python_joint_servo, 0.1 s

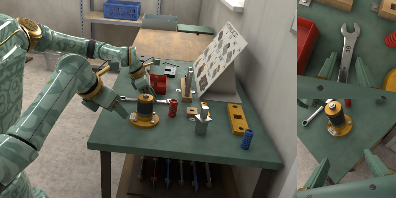R joints 88 25 -59 111 -138 94 -13, 545 15 131, 30 57 -77, 88 -47 0, 74. L joints 70 55 -52 109 76 -101 -94, 621 326 18, 53 12 -84, 20 -98 -1, 40. Torso joints 171. Base. Camera 743 -623 535, -13 87 -48, 98 19 7
right.servo_j([1.535, 0.440, -1.029, 1.945, -2.410, 1.638, -0.219])
right.gripper.move(0.074)
left.servo_j([1.215, 0.960, -0.903, 1.908, 1.335, -1.770, -1.634])
left.gripper.move(0.040)
torso.move(0.171)
base.move(0.000, 0.000, 0.000)

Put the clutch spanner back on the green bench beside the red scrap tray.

left.servo_j([1.294, 0.972, -0.891, 1.940, 1.449, -1.873, -1.588])
